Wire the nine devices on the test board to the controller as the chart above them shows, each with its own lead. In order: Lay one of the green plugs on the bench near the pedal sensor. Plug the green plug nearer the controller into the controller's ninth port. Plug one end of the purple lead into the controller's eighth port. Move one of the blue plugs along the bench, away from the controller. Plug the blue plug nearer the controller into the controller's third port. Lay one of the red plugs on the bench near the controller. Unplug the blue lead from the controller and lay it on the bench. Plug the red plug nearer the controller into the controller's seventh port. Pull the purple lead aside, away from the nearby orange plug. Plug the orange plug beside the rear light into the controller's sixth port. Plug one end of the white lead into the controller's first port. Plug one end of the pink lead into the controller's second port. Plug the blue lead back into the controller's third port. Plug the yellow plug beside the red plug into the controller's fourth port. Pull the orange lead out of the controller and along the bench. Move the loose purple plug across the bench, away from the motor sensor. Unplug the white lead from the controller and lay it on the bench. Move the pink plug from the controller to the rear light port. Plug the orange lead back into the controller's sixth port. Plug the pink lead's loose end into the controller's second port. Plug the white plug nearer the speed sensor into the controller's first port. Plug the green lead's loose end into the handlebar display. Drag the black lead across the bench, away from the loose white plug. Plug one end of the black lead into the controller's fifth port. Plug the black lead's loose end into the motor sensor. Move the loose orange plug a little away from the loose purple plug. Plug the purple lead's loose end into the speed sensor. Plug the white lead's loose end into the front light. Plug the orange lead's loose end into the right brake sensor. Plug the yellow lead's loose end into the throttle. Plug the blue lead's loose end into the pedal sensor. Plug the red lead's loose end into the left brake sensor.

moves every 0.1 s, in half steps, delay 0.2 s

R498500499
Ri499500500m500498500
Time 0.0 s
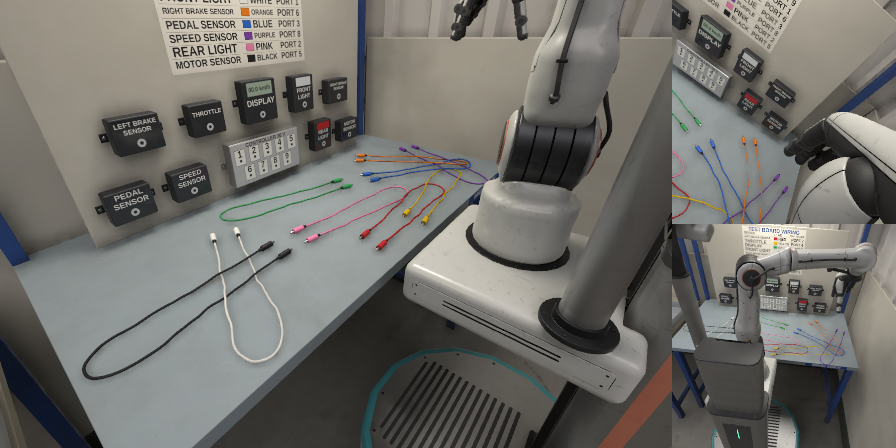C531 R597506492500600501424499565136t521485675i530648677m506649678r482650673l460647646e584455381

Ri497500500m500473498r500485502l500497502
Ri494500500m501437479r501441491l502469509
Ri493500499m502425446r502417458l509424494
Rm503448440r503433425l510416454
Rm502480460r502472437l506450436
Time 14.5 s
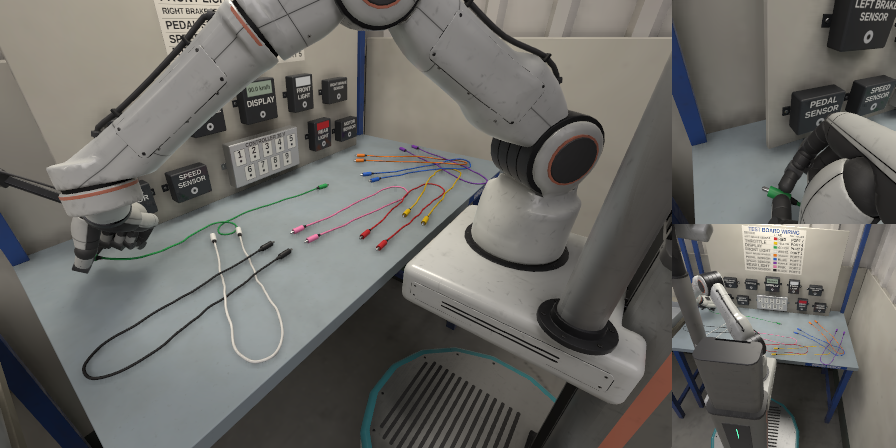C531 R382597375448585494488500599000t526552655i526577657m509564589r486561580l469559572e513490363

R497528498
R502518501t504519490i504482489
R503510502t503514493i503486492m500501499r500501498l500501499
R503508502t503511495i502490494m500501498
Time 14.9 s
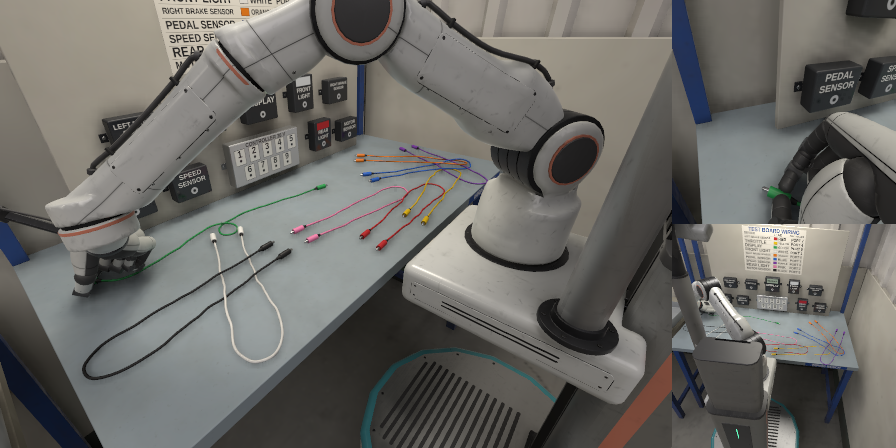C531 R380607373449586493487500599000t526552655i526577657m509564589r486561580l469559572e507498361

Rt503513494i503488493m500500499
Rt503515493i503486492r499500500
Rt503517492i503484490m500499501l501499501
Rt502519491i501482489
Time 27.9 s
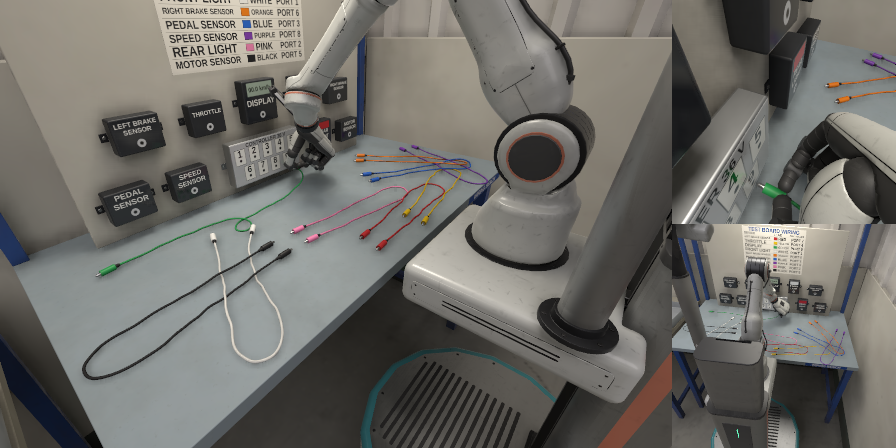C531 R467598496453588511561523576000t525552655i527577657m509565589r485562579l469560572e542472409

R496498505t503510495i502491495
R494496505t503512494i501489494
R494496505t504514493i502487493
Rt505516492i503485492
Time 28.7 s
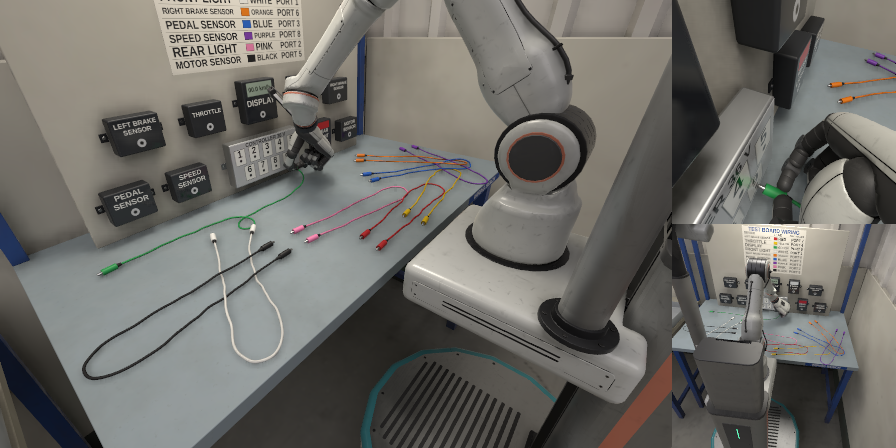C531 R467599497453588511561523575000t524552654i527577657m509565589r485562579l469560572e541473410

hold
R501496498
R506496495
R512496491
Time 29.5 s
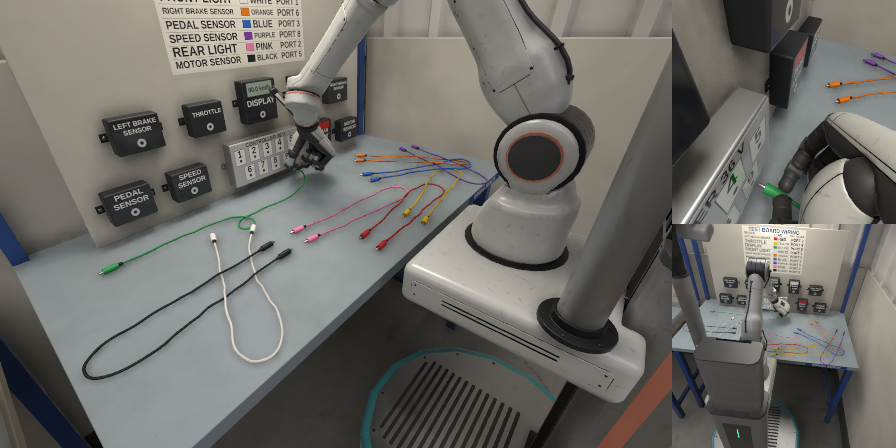C531 R468598496453588511561523576000t526552655i528577657m509565589r485562579l469560572e543471409

Ri501492495l501500501
Rm500500501r500500501
R498498503
R494498505
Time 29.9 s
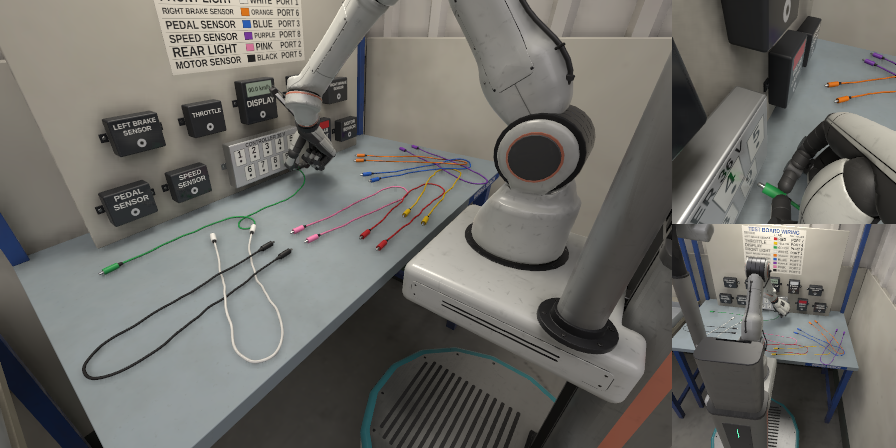C531 R468598496453588511561523576000t526551655i527577657m509565588r486561578l468560571e543471409

R494498505
R496498505
R498498503
R498498503
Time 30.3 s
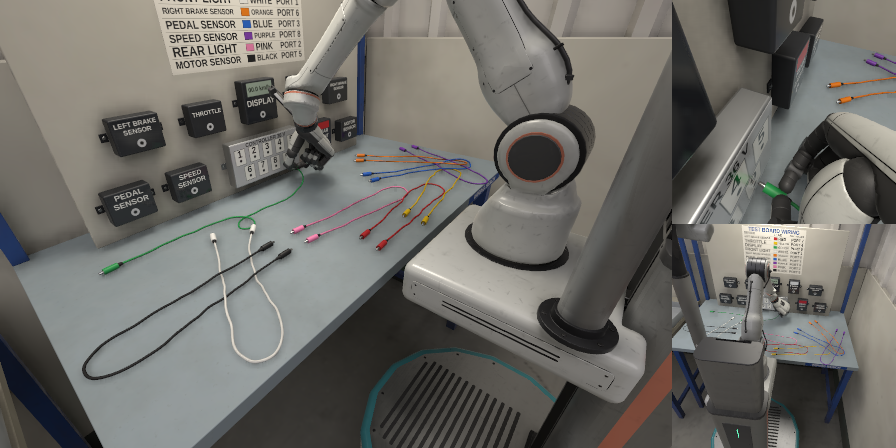C531 R467598497453588511561523576000t526551655i526577657m509565588r486561579l468560572e542472409

R496496505t502512495i501491496
Rt503514494i502489495
Rt503516492i502487493
R496496502t504517491i503485491
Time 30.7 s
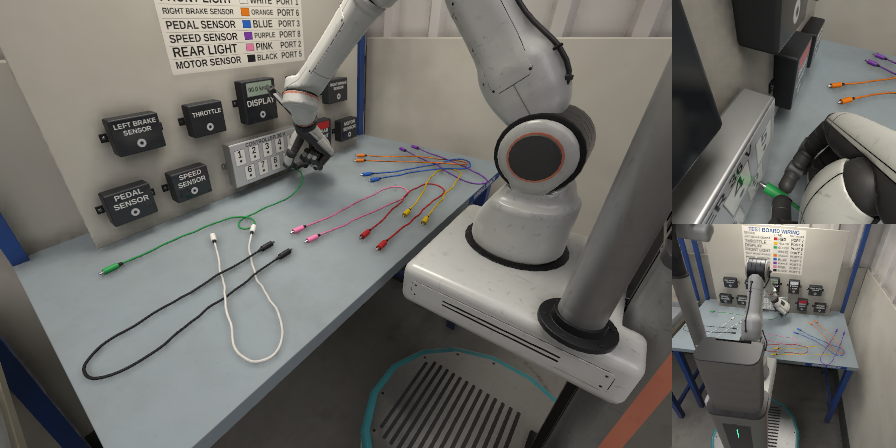C531 R467598497453588511561523576000t525551655i526577657m509565588r486561579l468560572e542473410

Rt504519490i503483490
Rt504521489i504482489
Rt504520489
R496490502
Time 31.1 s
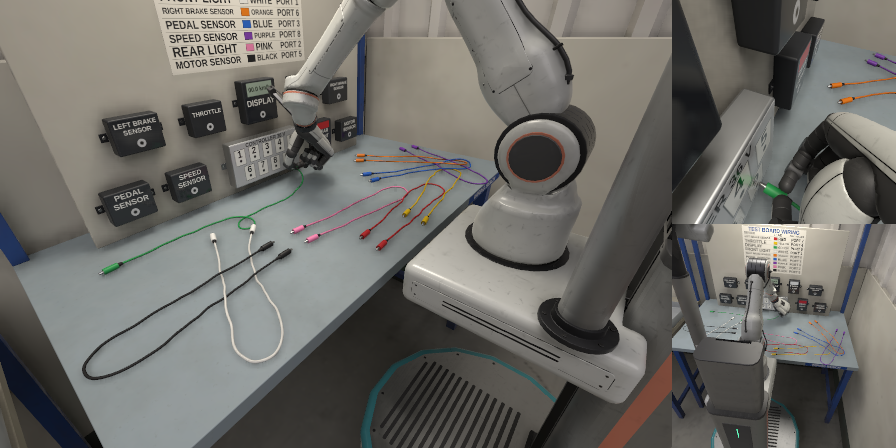C531 R467598497453588511561523575000t525552655i527577657m509565589r486561579l468560572e542472410

R499490504
R499488504
R499488504
hold
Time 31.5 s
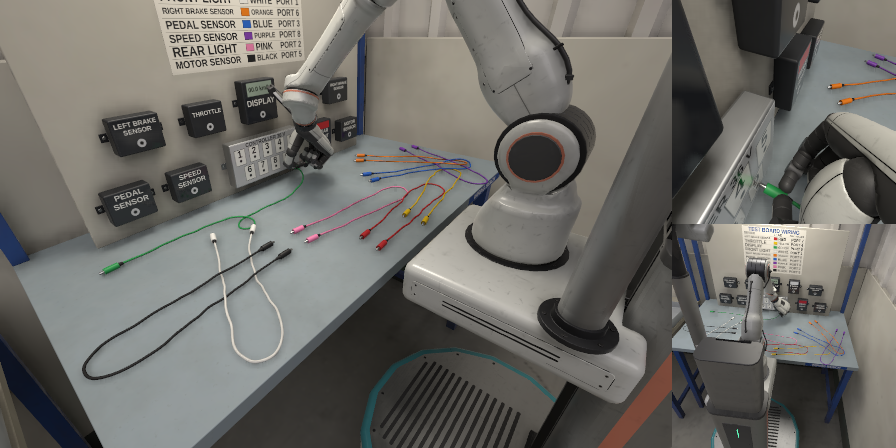C531 R467598497453588511561523576000t525552655i526577657m509565589r486561579l468560572e542472410

R500494500
R501496498
R504496498
Ri504483489
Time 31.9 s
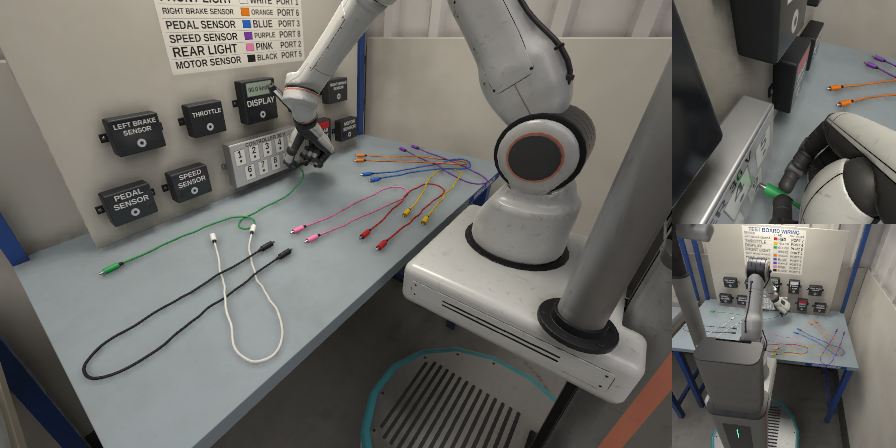C531 R467597498453588511561523576000t525552655i526577657m509565589r486561579l468560572e543472409

R504498498t503515492i503487492r500500499
Rt503511494i502491495m500500499r500501498l500501499
Rt502509495i501492496r500501499l501500499
Rl501500500
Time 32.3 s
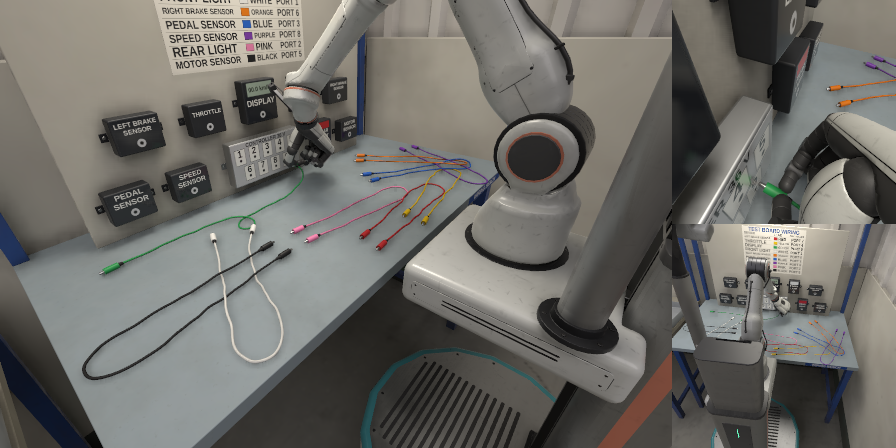C531 R467596497453588511561523576000t526552655i527577657m509565589r486561579l468560572e543471409

Rm500500501r499500501
hold
hold
hold
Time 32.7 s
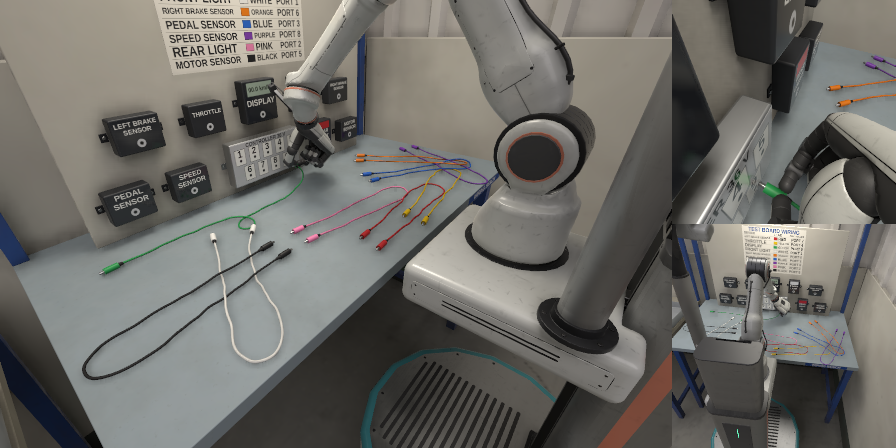C531 R467596497453588511561523576000t526551655i526577657m509565588r486562579l469560571e543471409

hold
hold
hold
hold
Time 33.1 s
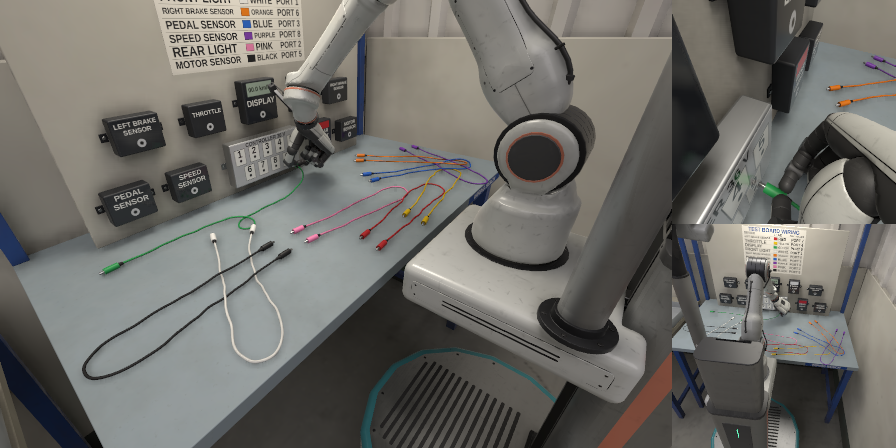C531 R467596497453588511561523576000t526551655i526577657m509565589r485562579l468560571e543471409

hold
hold
hold
R502496494498496496500
R500494490495492494500
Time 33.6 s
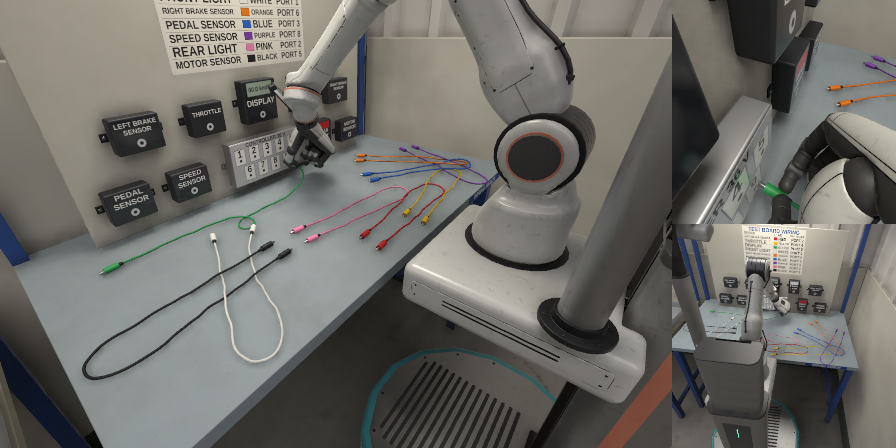C531 R467596497453588511561523576000t526552654i526577657m509565589r485562579l468560571e543471409

R496496495495494496500
R496498502
R495498504
R495498504
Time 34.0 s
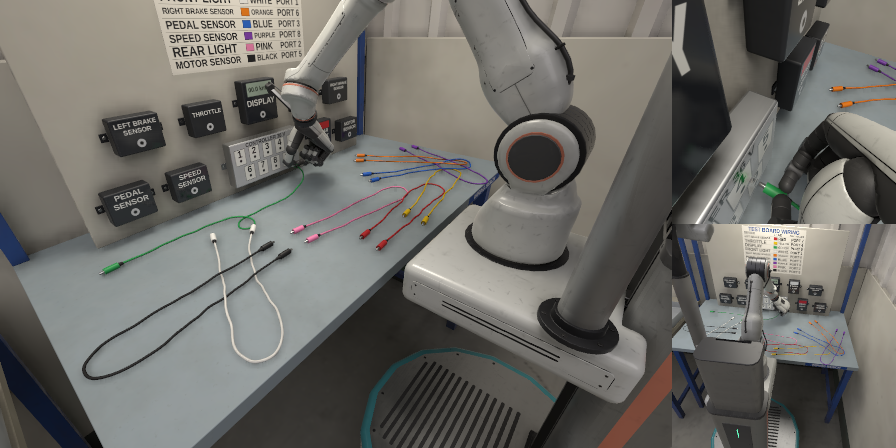C531 R467596496455589507559523577000t526552654i526577657m509565589r485562579l468560571e543471409

R498498503
R498498503t501510495i502491495l501499501
Rt502512494i502489494
Rt502514493i502487493
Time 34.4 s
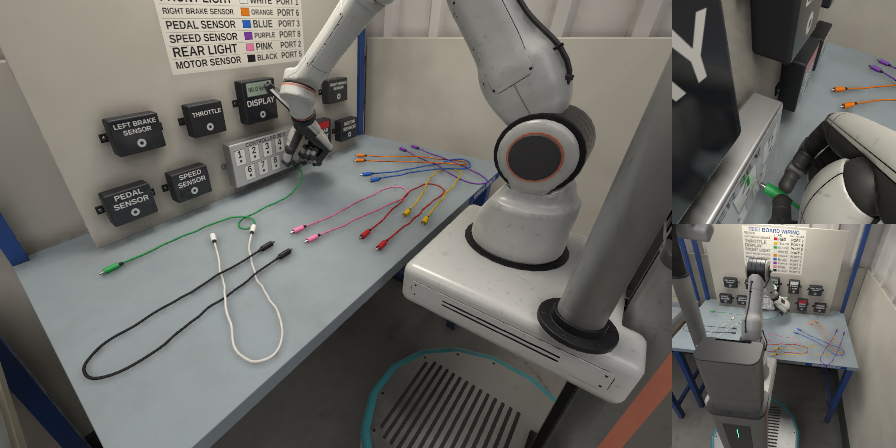C531 R466596497455589507559524577000t526552654i526577657m509565589r485562579l469560572e542472410

Rt502516492i503486492
Rt503518491i504484491
hold
R499496502t502515493i503487493
R499494502t502512494i502489494
R499492502t502510495i502491495
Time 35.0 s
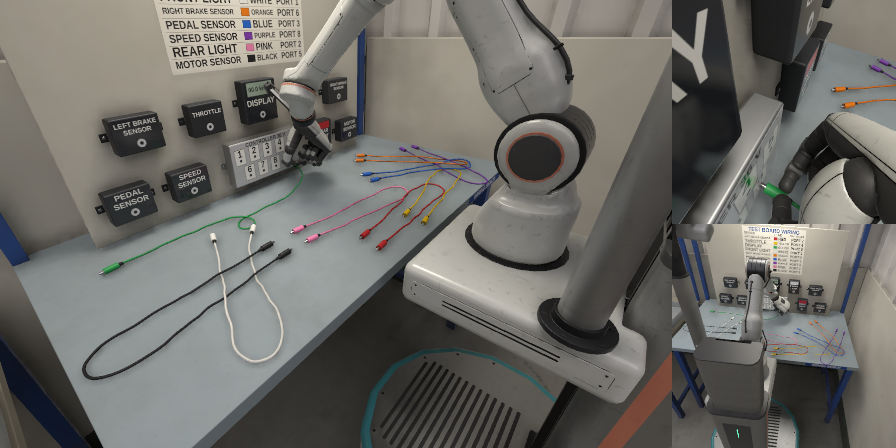C531 R466596497455589507559524577000t526552654i526577657m509565589r485562580l469559572e542472410

R499492502t501509495i501492495
R498492503t502508496i502493496
R498492503
Rt502507497i501493497
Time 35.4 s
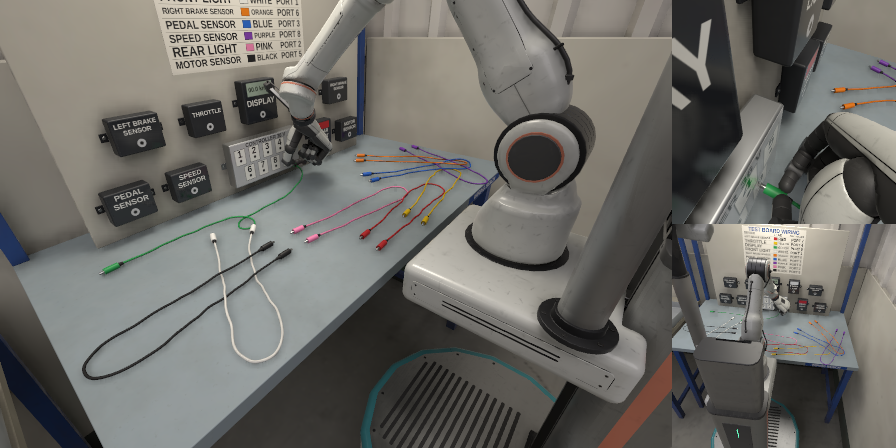C531 R466596497455589507559524577000t525552655i526578657m509565589r485562580l469559572e542472410

R499494502
hold
Rt502506497i501494497
Rt502508496i502492496m500499501r500499500
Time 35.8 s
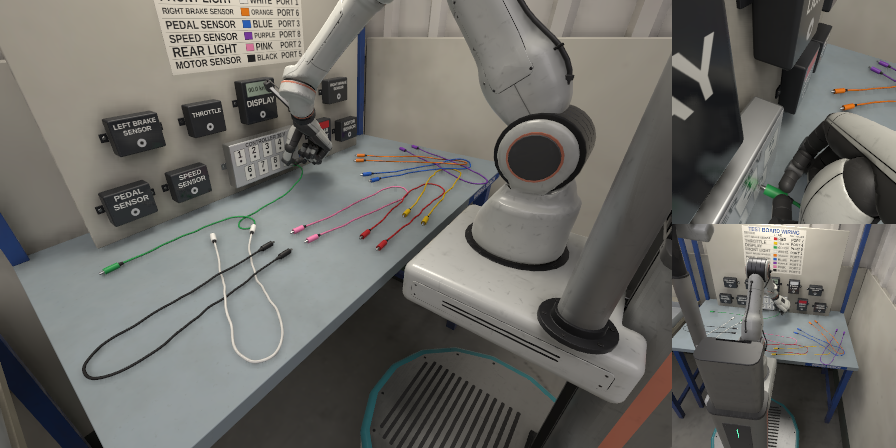C531 R466595497455589507559524577000t525552655i526578657m509565589r485562580l469559572e543472409

Rt503514493i503486492m500499502r500499501l501500501
Rt503520490i504482489
Rt503520489i503481488m499500500
R497494500t503521489i504480488m500500499r500500499
R495494504l500500499
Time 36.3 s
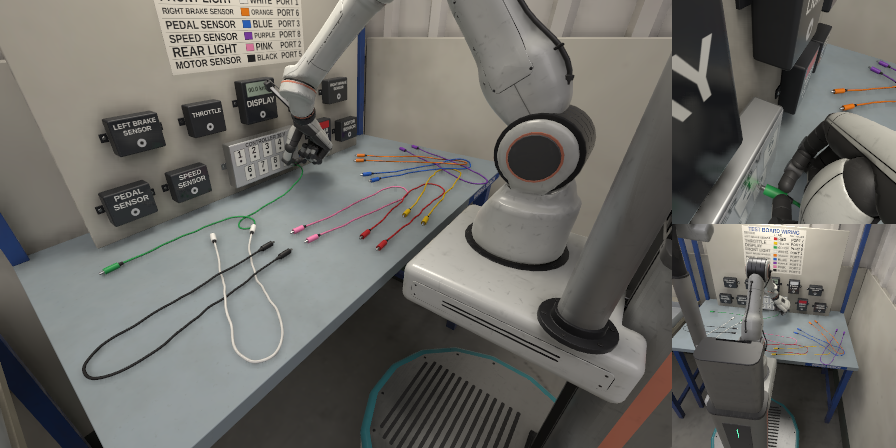C531 R466595497455589507559524577000t525552655i526578657m509564590r485561581l469559573e543472410

R492494504500500500500t503520489r500501499
R491494506
R488494506
R488494506502502501500
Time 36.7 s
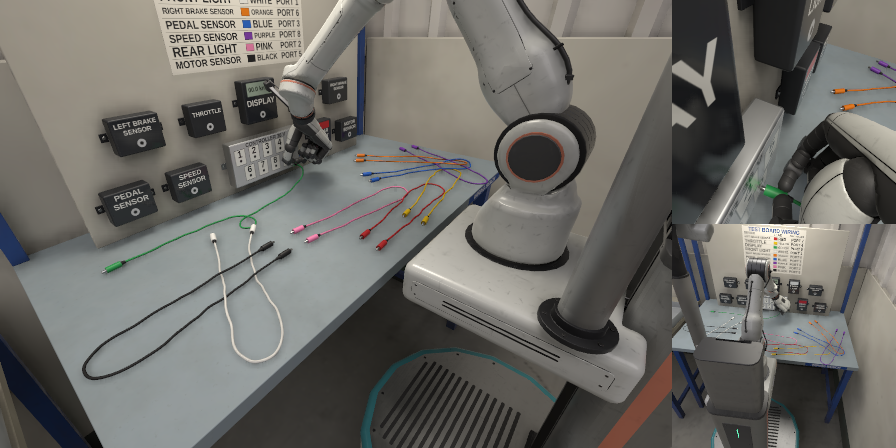C531 R466595498456589506559524577000t525552655i527578658m509564590r485561580l468559572e542472410

R487494508
R484494508
R483492510
R483492510500500500500t504519489r500500499
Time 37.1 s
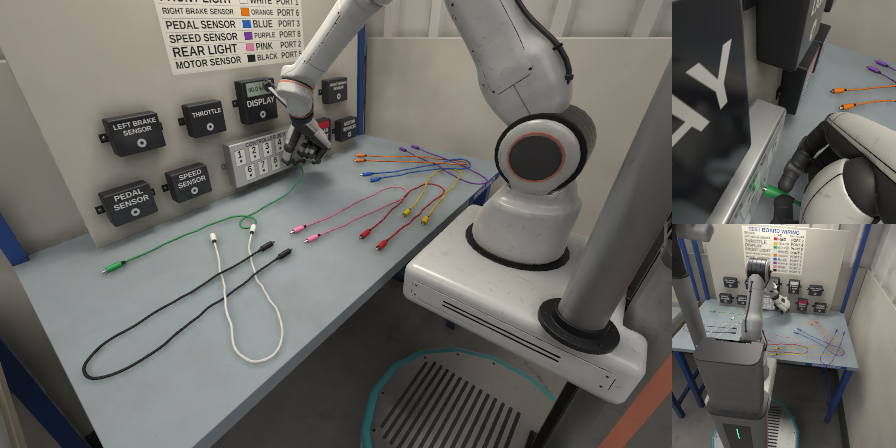C531 R465595498456590507561524576000t524553655i527578658m509564590r486561580l468559572e541473410

R487494508
hold
hold
R494494505
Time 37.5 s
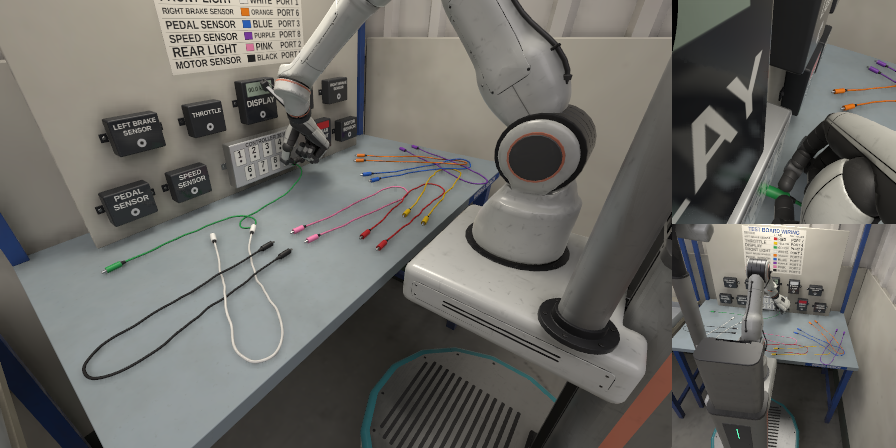C531 R464595499457590507561524575000t522553654i527578658m509564590r486561579l468559572e540474411

R496496502500498503500
R496496502
R496496502502498501500
hold
hold
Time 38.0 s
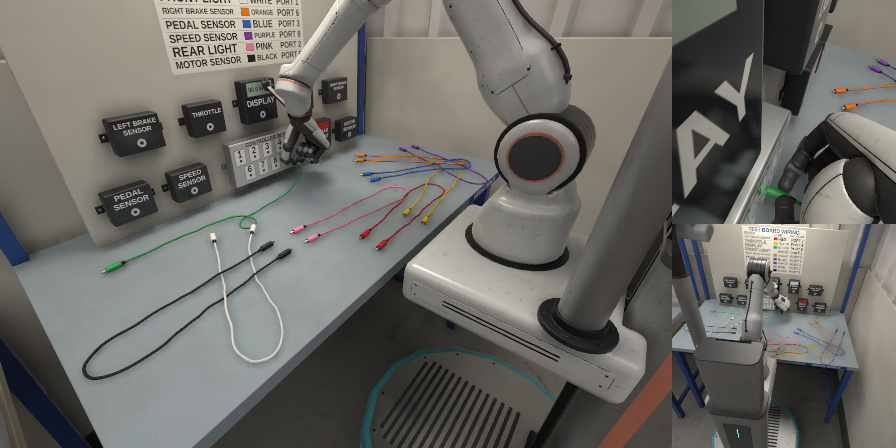C531 R464595499456589507561524576000t522553655i527578658m509564590r486561579l468559572e541473411

R497496500t504518491i503481488m500501499
R500496500500498500500t504515492i503483490
R501496498t503513494i502485492
R502496497502498501500t503511494i503487493
Rt503510495i503488494
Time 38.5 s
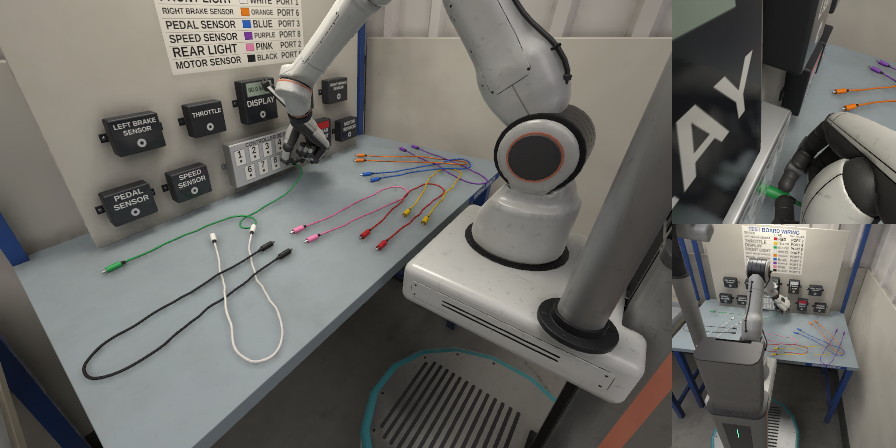C531 R464595499456589507560524576000t523553655i526578658m509564589r486561579l468559572e541473410

Rt502509496i502490495
Ri501489494
Ri501490494
Rt501508496
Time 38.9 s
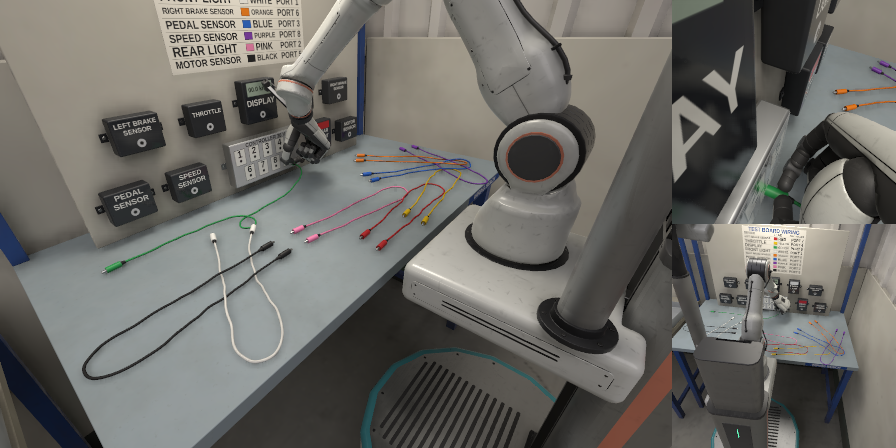C531 R464595498455589507560524577000t524552655i527578658m509564589r486561579l468559572e542473410

Rt501506497i501493496
Rt500502499i500498499
Rt500499500i500501500
Rt500498500i500501500
Rt500498500i500502500
Rt500497500i500502500
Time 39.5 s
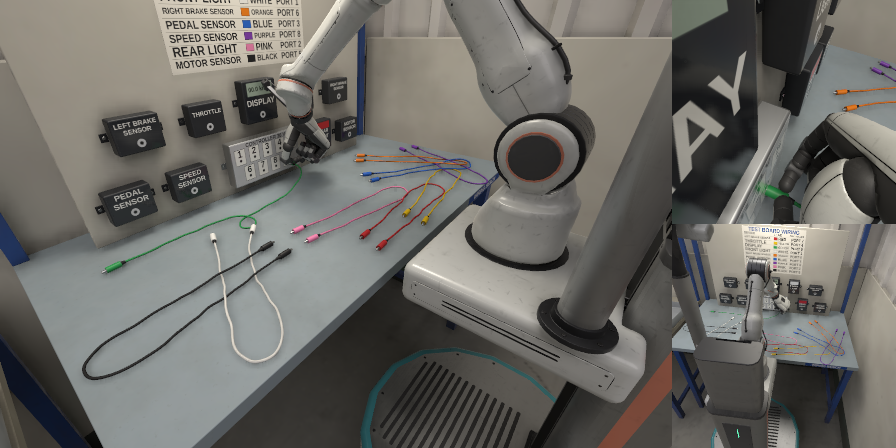C531 R464594498455589507559524577000t523552655i526579658m509564589r486561579l468559572e542473410

Rt500494500i499508499m500499503r500499502l500499502
Rt501495500i499508499m500498509r500498506l501498505
Rt501498500i499505499m500497510r500495507l501498508
Rm499499510r500498508
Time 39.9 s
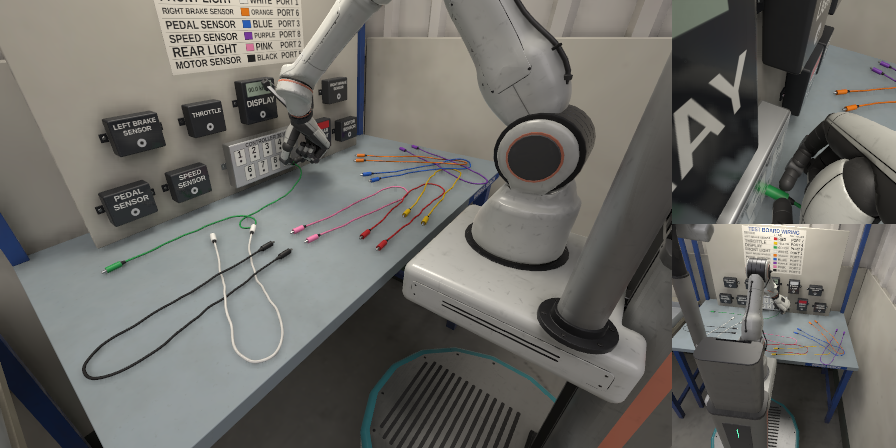C531 R464594498455589507559524577004t523548655i526583658m509564589r486561580l468559572e542473410

R506494499m499500507r500500505l501500503
R517478498m500500503r500501505l501500502
R533460499m500500503r500500503l501500502
R557448517r500500503l500500502
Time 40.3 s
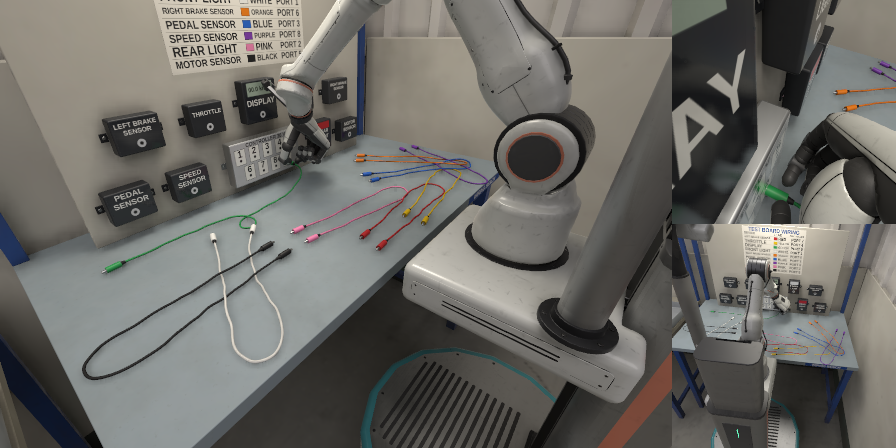C531 R464594498455589507559524577008t524545655i525588657m509561602r486558589l469557580e542472410

R577450540503500500500t500497500i499503500r500499502l500500502
R589466561506500499500t500495500i499504500
R587484574507500498500l501499501
R585494583507502498500l501499501
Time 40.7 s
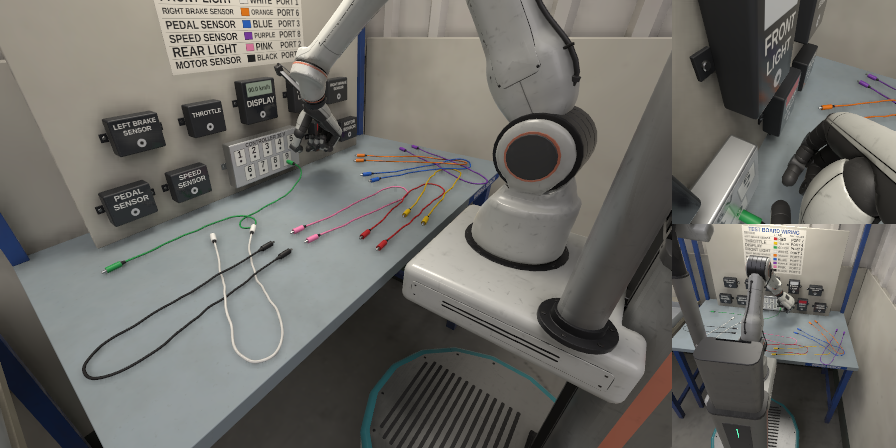C531 R476584503455589508559523577009t524545655i525589657m509561605r486557593l469557583e551467407

R581498582506502499500
R574500575506502499500
R564500565507502498500
R549500549507502498500
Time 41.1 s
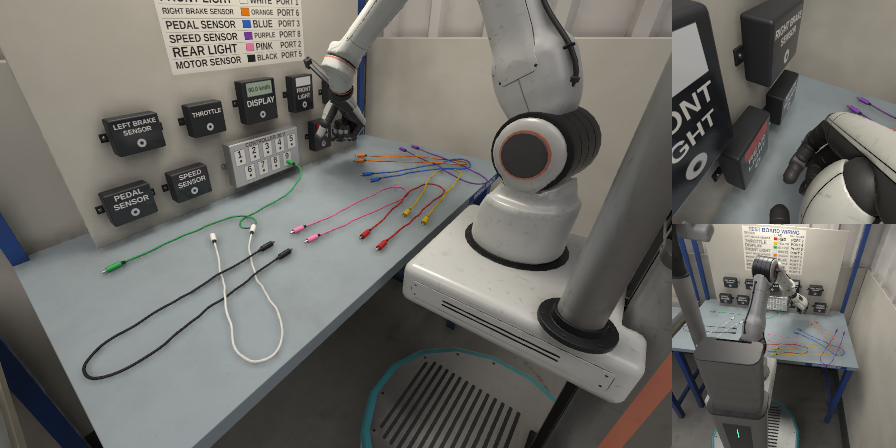C531 R494583520456589512559519578015t524541655i524592657m509561605r486557594l470556584e557467412

R532500531
R516498515
hold
hold
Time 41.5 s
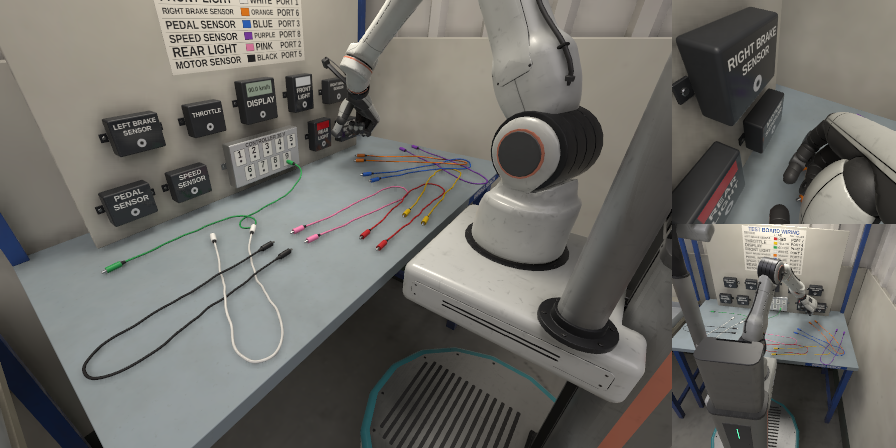C531 R505583532457589514560517578015t524541655i524592657m509561605r486557594l470556584e559468417

hold
hold
R501498498502500501500
R500498497
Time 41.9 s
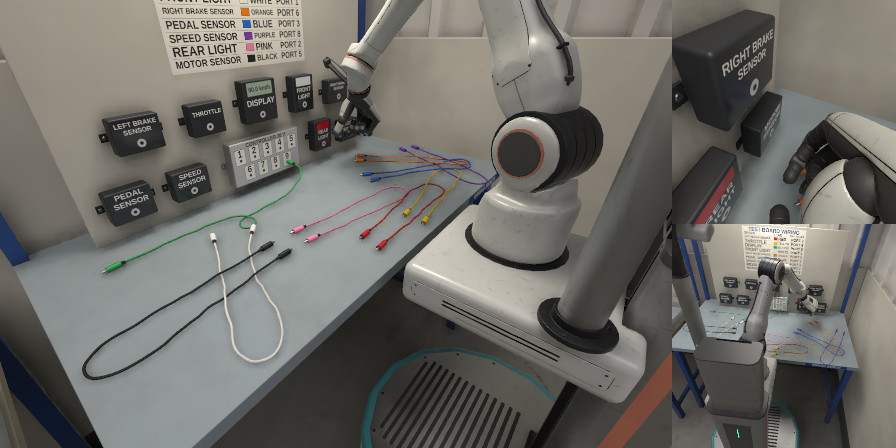C531 R506583532457589515560516578015t524540655i524592657m509561605r486557594l470556584e559468417

hold
hold
hold
B496503500
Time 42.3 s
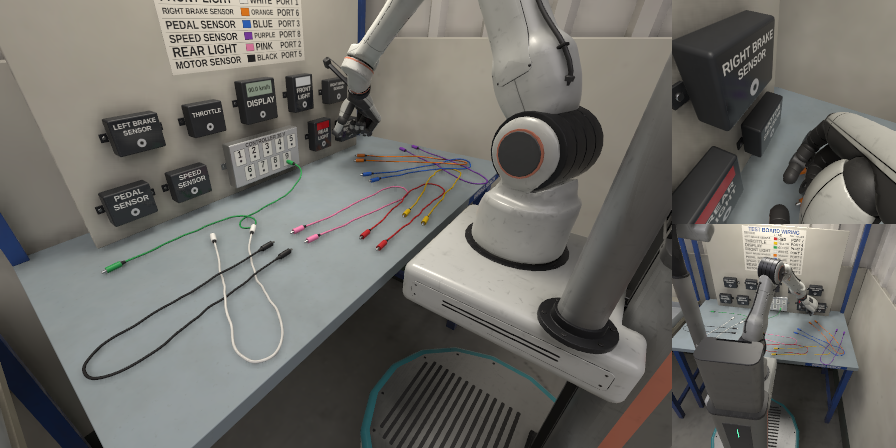C531 R505583532457589516560516578015t524540655i524592657m509561605r486557594l470556584e559468417

B486511500
B474520500
B464528500
B459532499
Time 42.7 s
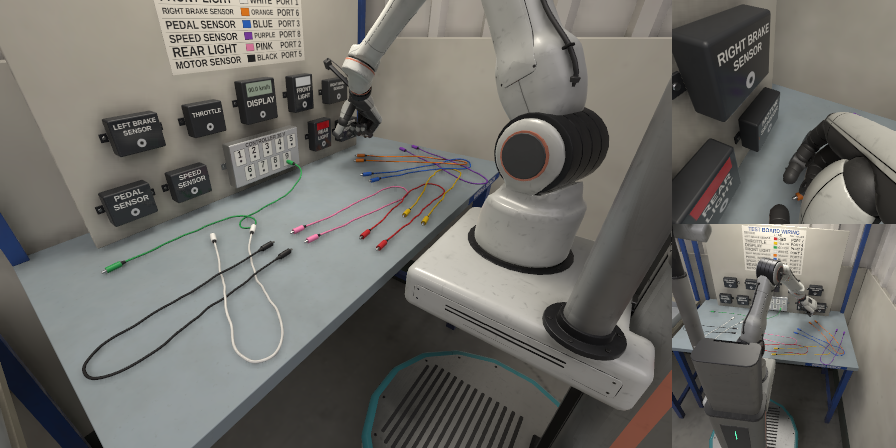C531 R507583525457589515560516578015t524541655i524592657m509561605r486557594l470556584e561468409

B459532499
R499500502 B463529500
R500498500 B473521500
B485512500
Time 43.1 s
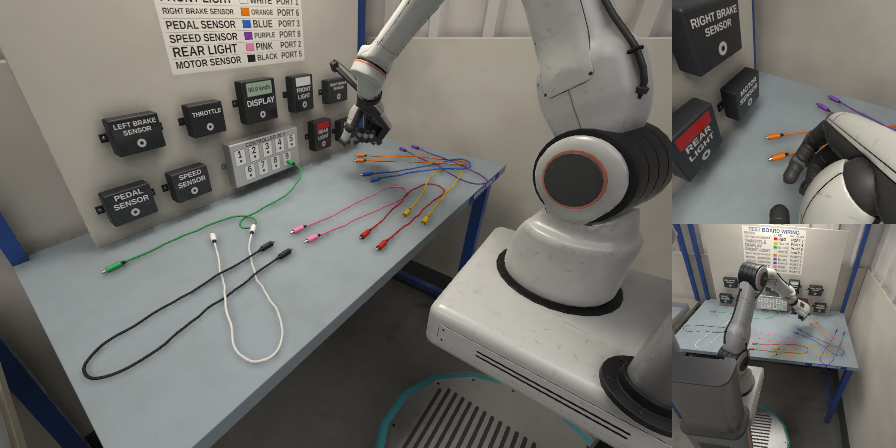C531 R512583503457589516560516578015t524540655i524592657m509561605r486557594l470556584e566468388

hold
hold
hold
hold
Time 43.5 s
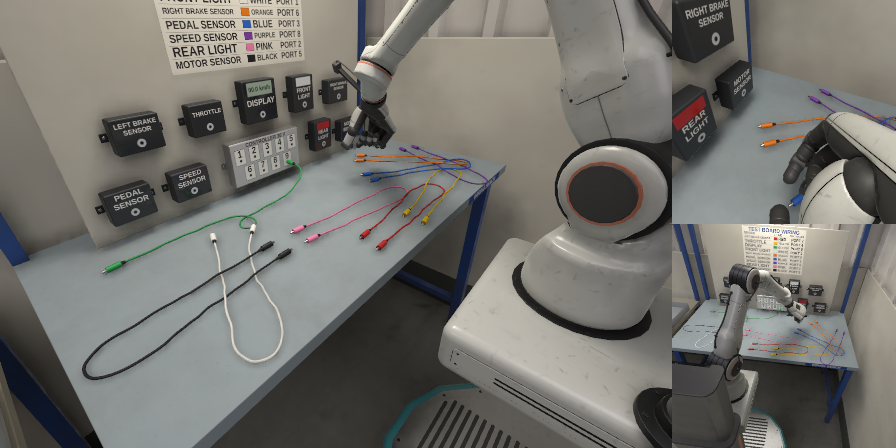C531 R513583499457589516560515578015t524540655i524592657m509561605r486557594l470556584e567468383

hold
R516498515503500500500
R534500535
R557502557504502501500
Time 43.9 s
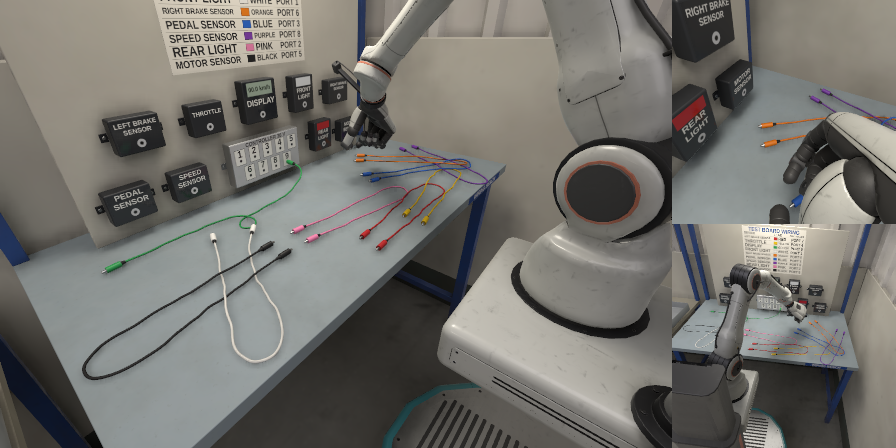C531 R513583499457589516560515578015t524540655i524592657m509561605r486557594l470556584e567468383

R573502576507502500500
R581504585508502499500
R583502586508502499500
R581502585508502499500
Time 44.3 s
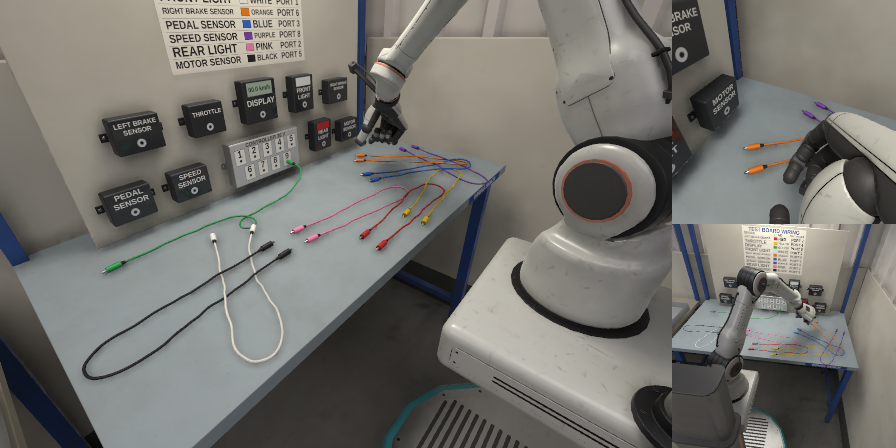C531 R526584514457588519561512578015t524540655i524592657m509561605r486557594l470556584e569471389

R583502586508502499500
R581504585508502499500
R583504586508502499500
R583508586508502499500
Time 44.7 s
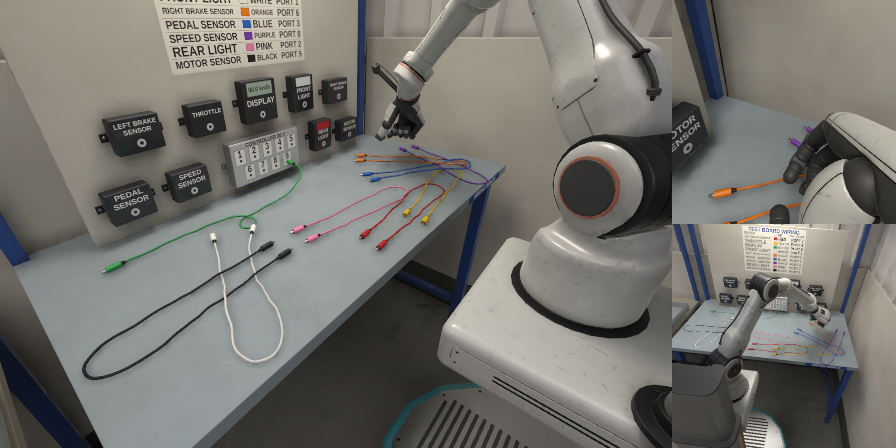C531 R543585533458588523561508579015t524540655i524592657m509561605r486557594l470556584e574477399

R583508586510504500500
R581514585510504500500
R579520581508502499500
R567536567508502499500
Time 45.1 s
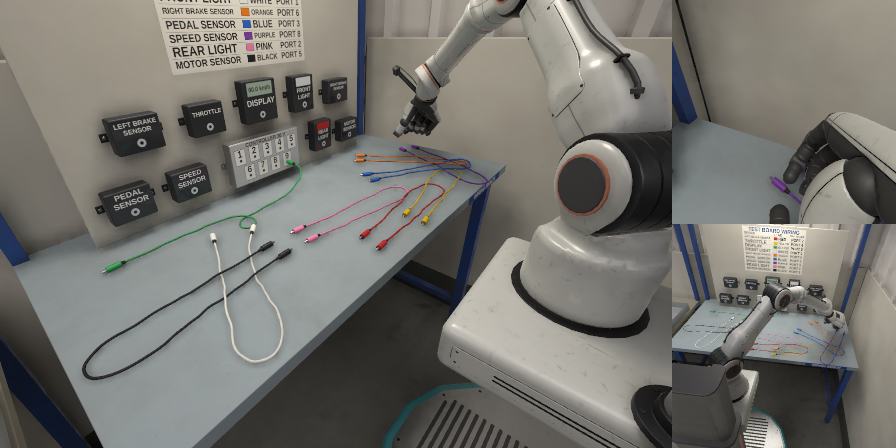C531 R561588552458587528562505579015t524540655i524592657m509561605r486557594l470556584e580488411

R551548552508504499500
R529550529
R510538510
R503518500
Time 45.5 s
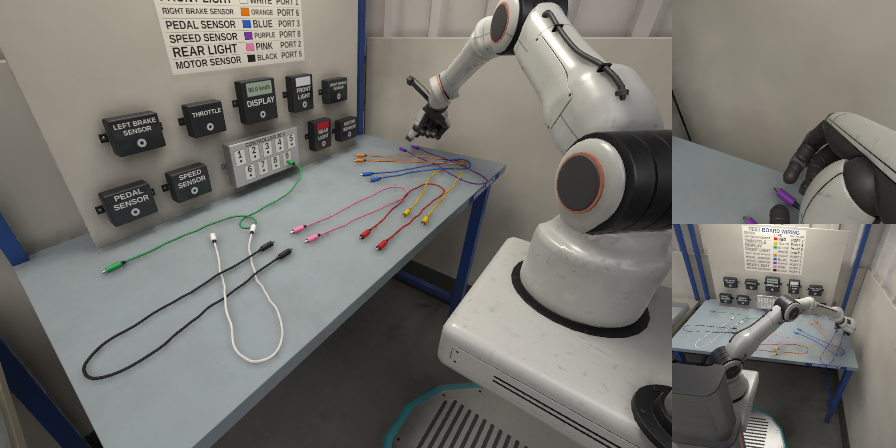C531 R574597566459586531562502578015t524541655i524592657m509561605r486557594l470556584e586502421

R501504498
R501498498
hold
R501500498
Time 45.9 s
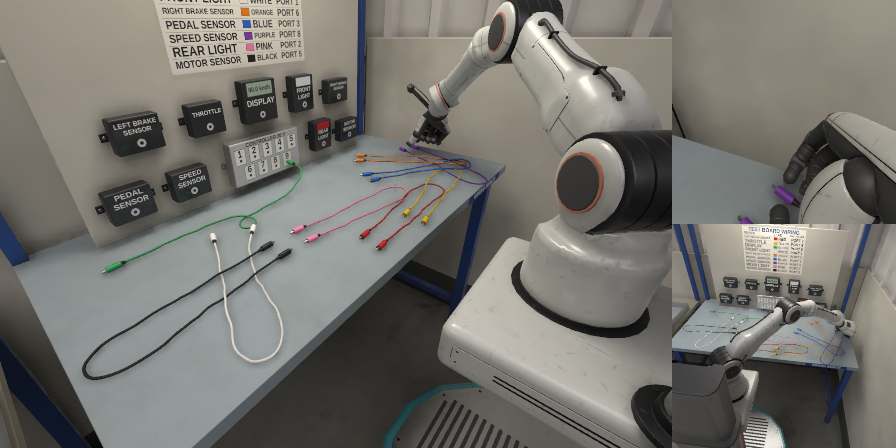C531 R575601566460586532563501578015t524541655i524592657m509561605r486557594l470556584e586506423

R509508504501496498500
R517518510501494498500
R514520508
R505514504
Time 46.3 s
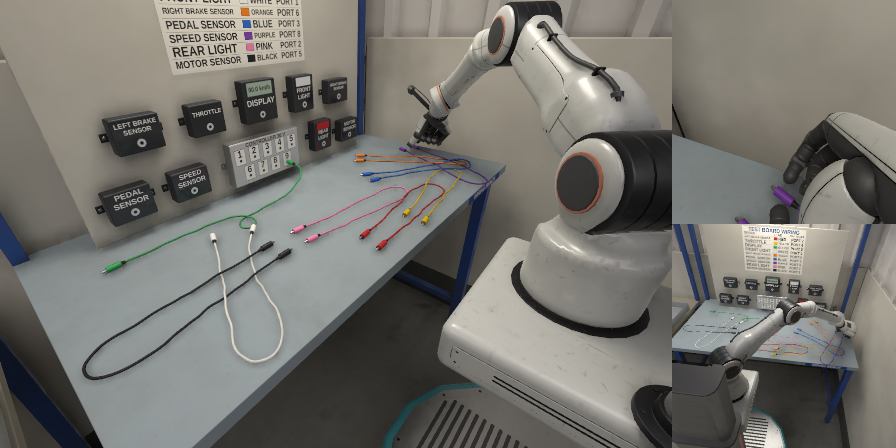C531 R576603567460586531561500579015t524541655i524592657m509561605r486557594l470556584e587507423

R500510500
R501506498
R501504498
R501502498
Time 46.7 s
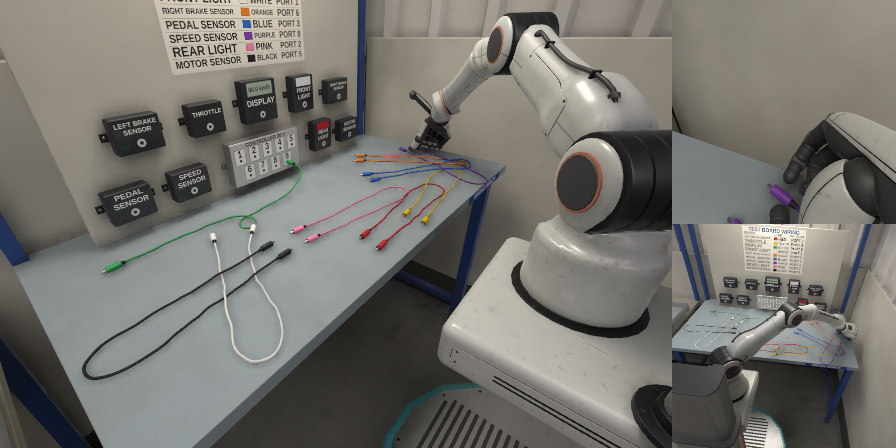C531 R577607569459586531561500579015t524541655i524592657m509561605r486557594l470556584e588511425

hold
Rt500504500i500497500
Rt500506500i501495500
Ri501495500
Ri501495500
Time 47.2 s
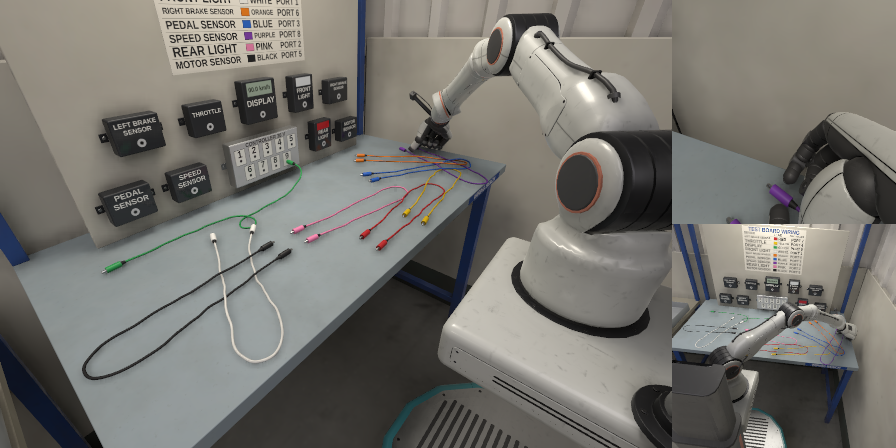C531 R577607569459586532561500579012t525543655i524591657m509561605r486557594l470556584e588512425

Rt499502500i500495500
Ri500495500
Rt499503500i500495500
Rt500503500i501495500
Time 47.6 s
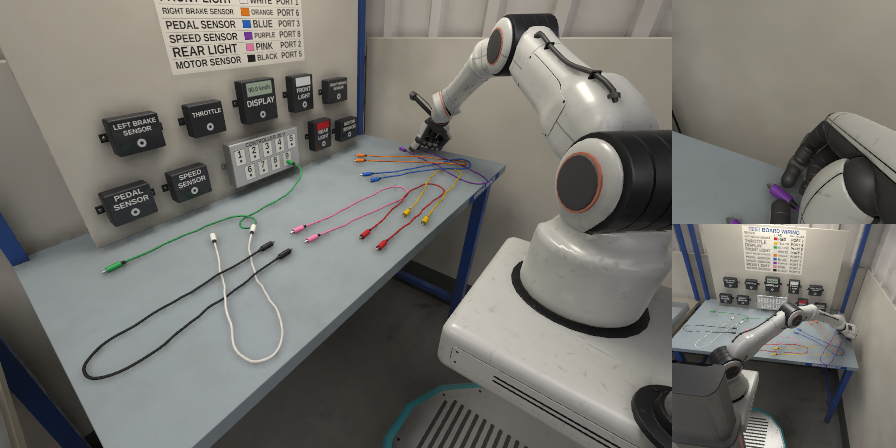C531 R577607569459586531561500579005t525547655i526585657m509561605r486557594l470556584e588512425

Rt500504500i501495500
Rt500502499i501497498
Rt500509495i501491494m500500497r500501497l500500498
Rt502516492i503485490m500500495r500500496l501500496
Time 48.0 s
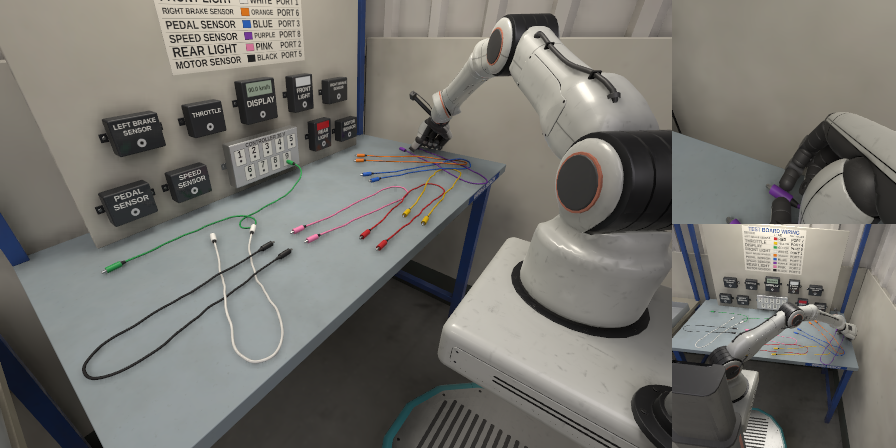C531 R577607569459586531561500579000t525549655i526580657m509561605r486557594l470556584e588512425

Ri503485491r500500496l501501496
Rt502512496i502488495m500500495r500500496l501501496
Rt501508497i500492496m500500496r500500496l501501497
Ri500492496m500500496r500501496l500501497
